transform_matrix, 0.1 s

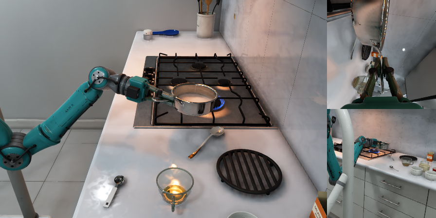R 1006 62 1051, 93 -32 -15, 20 13 97, 5. Camera 993 -703 1462, -1 86 -50, 100 1 0
matrix: 0.294 0.202 0.934 1.006 0.938 0.127 -0.322 0.062 -0.184 0.971 -0.152 1.051; gripper: 0.005

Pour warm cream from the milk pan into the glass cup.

matrix: 0.391 0.214 0.895 0.979 0.903 0.102 -0.418 0.026 -0.181 0.971 -0.154 1.055; gripper: 0.000
